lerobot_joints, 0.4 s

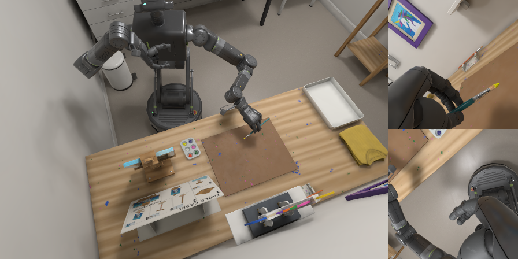R joints 113 16 -51 88 -57 97 -33, 348 76 439, -47 84 -28, 26 -17 -95, 72, tips 15 3 124, 24 90 126, 6 90 125, -10 41 66, -21 40 59. L joints 34 62 -19 108 7 -80 55, 546 525 109, 26 43 -86, -73 -50 -47, 4, tips 15 -38 125, 24 -57 125, 6 -57 125, -10 -43 56, -22 -42 51. Torso joints 199. Base. Camera 1044 214 1145, -43 -1 -90, -2 100 -1
{"right_j1.pos": 112.6, "right_j2.pos": 15.8, "right_j3.pos": -51.1, "right_j4.pos": 88.2, "right_j5.pos": -56.7, "right_j6.pos": 97.3, "right_j7.pos": -33.3, "right_grip.pos": 75, "right_thumb_x.pos": 15.0, "right_thumb_y.pos": 2.8, "right_thumb_z.pos": 124.4, "right_index_x.pos": 24.0, "right_index_y.pos": 90.1, "right_index_z.pos": 125.9, "right_middle_x.pos": 6.2, "right_middle_y.pos": 90.4, "right_middle_z.pos": 125.4, "right_ring_x.pos": -9.9, "right_ring_y.pos": 40.7, "right_ring_z.pos": 66.0, "right_little_x.pos": -21.2, "right_little_y.pos": 39.6, "right_little_z.pos": 59.3, "left_j1.pos": 33.7, "left_j2.pos": 61.8, "left_j3.pos": -18.8, "left_j4.pos": 108.0, "left_j5.pos": 7.0, "left_j6.pos": -79.7, "left_j7.pos": 55.3, "left_grip.pos": 4, "left_thumb_x.pos": 15.0, "left_thumb_y.pos": -37.7, "left_thumb_z.pos": 124.7, "left_index_x.pos": 24.1, "left_index_y.pos": -56.8, "left_index_z.pos": 125.1, "left_middle_x.pos": 6.4, "left_middle_y.pos": -56.8, "left_middle_z.pos": 125.4, "left_ring_x.pos": -10.0, "left_ring_y.pos": -42.9, "left_ring_z.pos": 56.1, "left_little_x.pos": -22.2, "left_little_y.pos": -42.1, "left_little_z.pos": 50.9, "t1.pos": 199.1, "forward.pos": 0.0, "left.pos": 0.0, "turn_left.pos": 0.0}

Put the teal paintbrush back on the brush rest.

{"right_j1.pos": 112.7, "right_j2.pos": 15.5, "right_j3.pos": -51.2, "right_j4.pos": 87.9, "right_j5.pos": -56.8, "right_j6.pos": 97.3, "right_j7.pos": -33.3, "right_grip.pos": 76, "right_thumb_x.pos": 15.1, "right_thumb_y.pos": 2.2, "right_thumb_z.pos": 124.4, "right_index_x.pos": 24.0, "right_index_y.pos": 90.0, "right_index_z.pos": 125.9, "right_middle_x.pos": 6.1, "right_middle_y.pos": 90.6, "right_middle_z.pos": 125.4, "right_ring_x.pos": -9.9, "right_ring_y.pos": 40.6, "right_ring_z.pos": 66.1, "right_little_x.pos": -20.9, "right_little_y.pos": 39.6, "right_little_z.pos": 59.4, "left_j1.pos": 33.6, "left_j2.pos": 61.8, "left_j3.pos": -18.7, "left_j4.pos": 107.7, "left_j5.pos": 7.0, "left_j6.pos": -79.4, "left_j7.pos": 55.3, "left_grip.pos": 0, "left_thumb_x.pos": 15.4, "left_thumb_y.pos": -47.6, "left_thumb_z.pos": 121.7, "left_index_x.pos": 23.3, "left_index_y.pos": -52.3, "left_index_z.pos": 124.3, "left_middle_x.pos": 5.9, "left_middle_y.pos": -53.3, "left_middle_z.pos": 124.2, "left_ring_x.pos": -10.2, "left_ring_y.pos": -42.3, "left_ring_z.pos": 55.9, "left_little_x.pos": -21.9, "left_little_y.pos": -42.1, "left_little_z.pos": 50.9, "t1.pos": 199.1, "forward.pos": 2.0, "left.pos": 23.4, "turn_left.pos": -1.3}
